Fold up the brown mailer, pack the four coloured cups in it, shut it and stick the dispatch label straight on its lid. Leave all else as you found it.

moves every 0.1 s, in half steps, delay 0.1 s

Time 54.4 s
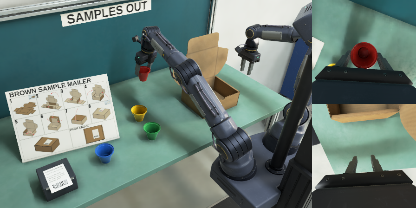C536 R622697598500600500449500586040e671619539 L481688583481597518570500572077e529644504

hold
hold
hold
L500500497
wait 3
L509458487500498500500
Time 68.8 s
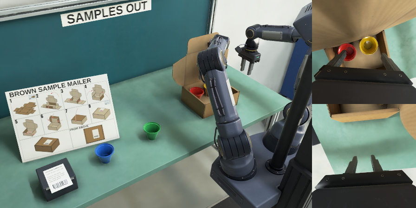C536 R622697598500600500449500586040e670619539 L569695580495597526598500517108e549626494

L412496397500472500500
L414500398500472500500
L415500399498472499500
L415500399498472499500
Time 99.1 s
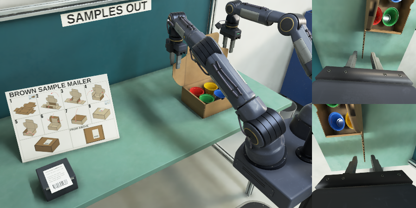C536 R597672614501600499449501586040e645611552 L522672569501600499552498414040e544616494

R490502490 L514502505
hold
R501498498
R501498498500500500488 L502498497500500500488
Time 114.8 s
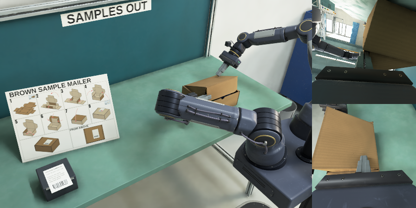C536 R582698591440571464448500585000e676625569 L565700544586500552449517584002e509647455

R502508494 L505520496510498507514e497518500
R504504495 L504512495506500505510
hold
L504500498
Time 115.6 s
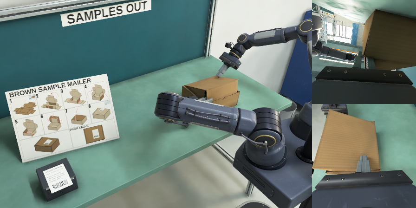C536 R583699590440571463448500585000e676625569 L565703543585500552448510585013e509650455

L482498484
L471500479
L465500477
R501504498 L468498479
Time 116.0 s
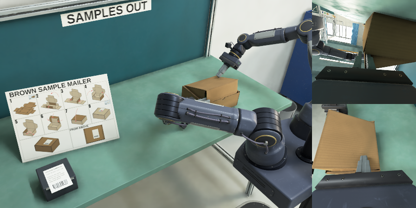C536 R583699590440571463448500585000e676625569 L561703539585500552448510585012e508649453

R502510497 L477498484
R504516495 L490498490
R505520494500500500500
hold
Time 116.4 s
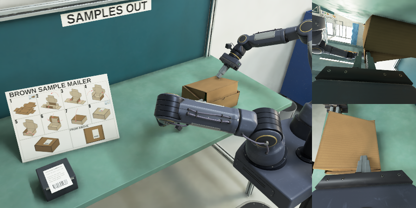C536 R583700590440571463448500585000e676626570 L557703537585500552448510585012e508648450

hold
R501504498
hold
R501506498 L498494496498498499518
R501510496500504500500 L482472480498496496500
R500516493500506500500 L463450459499490492500
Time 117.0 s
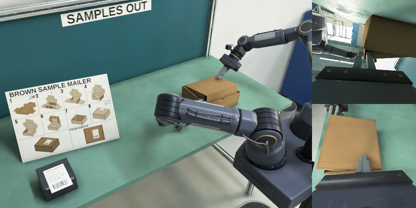C536 R583701590440571463448500585000e676626570 L557703537585500552448511585012e508648450

R499516492500506500500 L439460431496482482500
R499516494 L421484408493472473500
R499514494 L412500399492468467500e506512400
R500514497 L410502400490466466500e512510402
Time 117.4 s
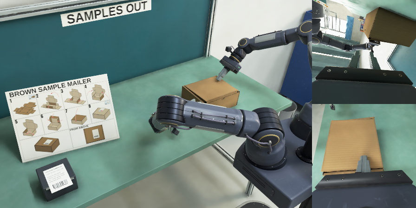C536 R583704589438571465451500587000e677627570 L545696524578492563440520577030e509642435

L411504401490466466500e517508409
L411504401492466467500
R500488500 L410504400492466467500
R499470504 L413502402492468467500
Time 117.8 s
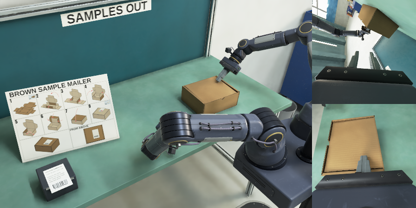C536 R583705589438570465451500587000e677627570 L525697503556481581430541558030e512643416

R493458513 L413502402492468467500
R491464516 L412502399492466467500
R493480513 L413502402492466467500
L411502401492466467500
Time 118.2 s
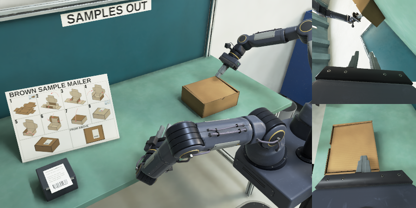C536 R581699591438571465451500587000e676625569 L506698482530476592431561538030e518643404

L411502401492466467500e525498459
L411502401492466467500e525496462
L413502402492466467500e522494469
L412504404491466469500e519492477
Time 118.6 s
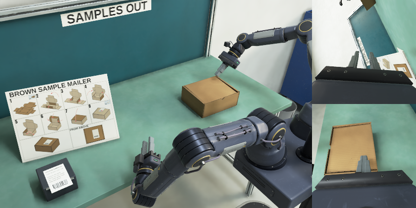C536 R581698592438571465451500587000e675625569 L487698462501479598441579518030e523642395

L412504404491466469500e516494482
L410502403490466466500e515494483
L410502403490466466500
L410502400489464467500
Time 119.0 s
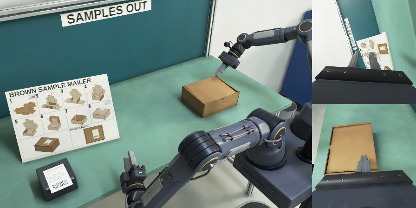C536 R581698592438571465451500587000e675626569 L469699441474488596459591500030e526641391

L410502403489464467500
L408502401490464466500
L412504404492466467500
L409506404491466469500
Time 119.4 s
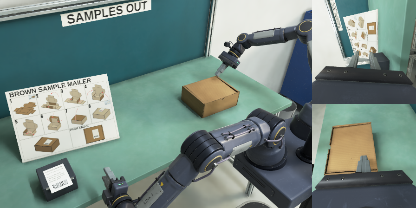C536 R581698592438571465451500587000e675625569 L449700421450504587484598486030e527639390

L404510418491466469500
L399516439491468471500e477536518
L413526487493480483500e471548523
L436530527e473548527
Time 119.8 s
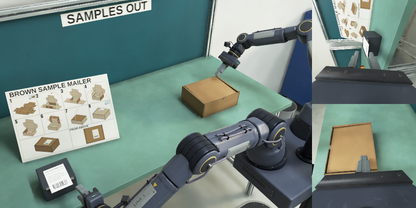C536 R581698592438571465451500587000e675626569 L429702403435522573510597479030e524645392

L464522533498496499500
hold
L500498503
hold
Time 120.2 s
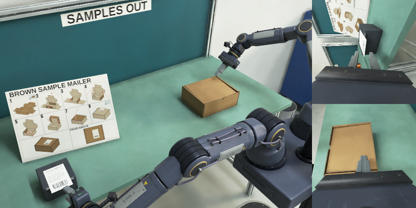C536 R581698592438571465451500587000e675625569 L420707407433525570514597478030e520651396

hold
hold
hold
hold
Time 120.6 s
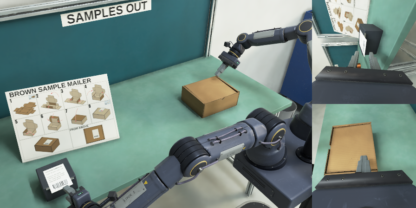C536 R581698592438571465451500587000e675625569 L420707408433525569514597478030e520651396

hold
L484502518500500500490
L467506538
L463510545
L471508533
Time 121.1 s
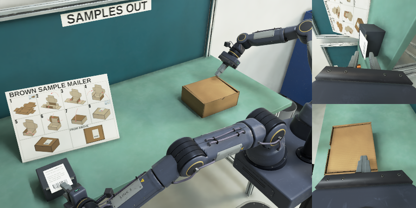C536 R581698592438571465451500587000e675625569 L417707411433525570514597478030e518653398

L484504518
L493500510
L499500502500500500500
hold
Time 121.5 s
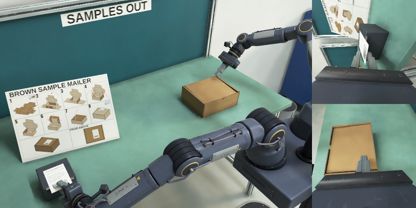C536 R581698592438571465451500587000e675625569 L412709416433525570514597478020e516658402

hold
L503496500500500500480
hold
hold
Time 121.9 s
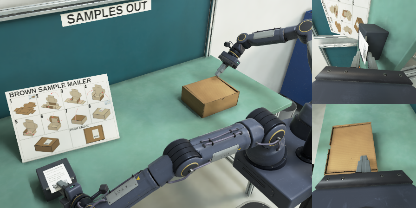C536 R581698592438571465451500587000e675625569 L412709416433526570514597478020e516658402

hold
hold
hold
hold
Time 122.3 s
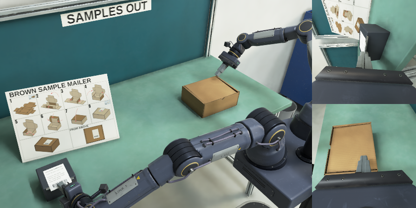C536 R581698592438571465451500587000e675625569 L412709417433525570513597478000e516658402

hold
L511488488
L518470476
L527448460
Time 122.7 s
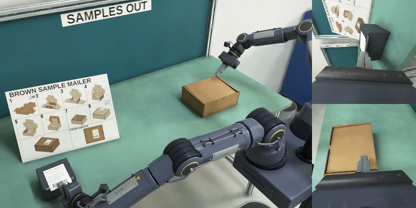C536 R581698592438571465451500587000e675625569 L413708416433525570514597478000e516658402

L530436455
R503498500 L535436449
L543440447
L561450477e535422479
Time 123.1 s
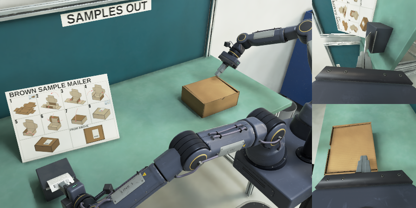C536 R581698592438571465451500587000e675625569 L419695406433526569514597478000e520647397

L580460519
L585472567
L580484598
L577490615
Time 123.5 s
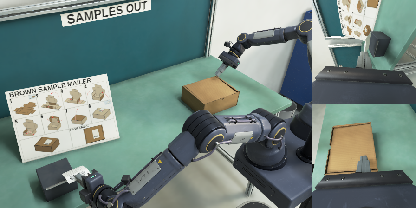C536 R581698592438571465451500587000e675625569 L432689409432525569514597478000e528627396

L577492615500502500500
L578492614
L578492614500504500500e528450526
L575490614
